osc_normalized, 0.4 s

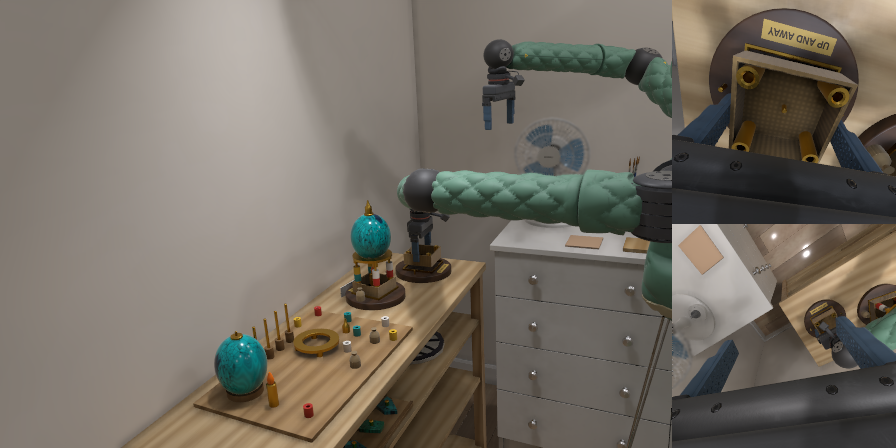R 726 -145 1329, 0 0 -100, 0 100 0, 110. L 946 2 891, 0 1 -100, -33 94 0, 100. Base. Camera -373 1497 1644, 73 -62 -30, -67 -74 -9

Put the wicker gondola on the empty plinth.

[0.000, 0.000, 0.000, 0.000, 0.000, 0.000, -1.00, 0.003, -0.001, -0.100, 0.000, 0.000, -0.014, -0.70, 0.000, 0.000, 0.000]
